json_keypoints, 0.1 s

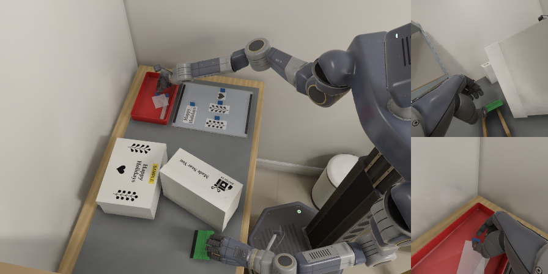R 578 -652 46, 50 9 -86, -2 -99 -12, 5, tips 16 33 124, 15 62 126, 7 44 74, -10 40 66, -22 39 60. L 476 75 87, 41 -45 -79, -76 31 -57, 28, tips 15 -26 124, 21 -68 126, 4 -68 125, -12 -69 121, -27 -71 109. Base. Camera 587 379 1209, -12 -53 -84, -98 21 1
{"right": {"points": [517.7, -662.7, 148.7, 578.1, -639.3, 47.0, 577.7, -664.1, 44.1], "thumb": [15.5, 32.6, 124.3], "index": [15.3, 61.5, 125.6], "middle": [6.5, 43.6, 74.2], "ring": [-9.6, 40.1, 65.8], "little": [-21.6, 39.3, 59.6]}, "left": {"points": [427.0, 129.4, 182.5, 457.7, 82.5, 73.8, 493.9, 67.6, 100.8], "thumb": [14.7, -25.6, 124.3], "index": [21.1, -68.2, 125.7], "middle": [4.4, -68.2, 125.1], "ring": [-12.4, -68.9, 121.4], "little": [-27.1, -70.8, 108.9]}, "base": [0.0, 0.0, 0.000]}

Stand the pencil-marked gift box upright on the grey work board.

{"right": {"points": [517.0, -651.4, 173.8, 575.0, -619.0, 72.1, 575.4, -656.3, 67.4], "thumb": [15.5, 20.1, 124.3], "index": [15.3, 73.5, 125.6], "middle": [6.5, 43.6, 74.4], "ring": [-9.6, 40.6, 65.4], "little": [-21.5, 39.1, 59.2]}, "left": {"points": [423.5, 109.3, 214.2, 438.7, 75.7, 91.7, 507.4, 47.4, 140.1], "thumb": [14.7, 0.2, 124.3], "index": [21.1, -93.7, 125.7], "middle": [4.4, -88.5, 126.1], "ring": [-12.4, -89.4, 122.4], "little": [-28.1, -93.5, 107.4]}, "base": [-0.1, -0.2, 0.000]}
